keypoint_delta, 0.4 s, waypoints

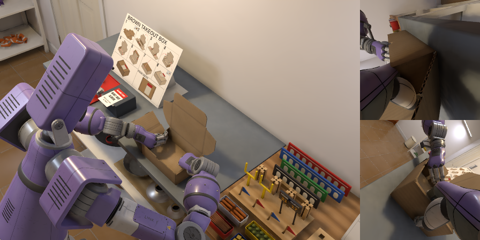R 62 1247 996, 20 93 32, -69 -10 72, 19, tips 16 43 123, 21 78 125, 4 76 125, -12 74 122. L -55 1230 1170, 69 37 62, -64 -10 77, 0, tips 16 -42 124, 24 -55 126, 4 -52 125, -13 -50 122. Base. Camera 1272, 1 69 72, 100 -1 0

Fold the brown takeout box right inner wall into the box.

R472508508540481498565492476t504528485i499482496m500490497r500495499 L500509504498498504504499497t499470485i496519491m501511494r501503498 B500500500
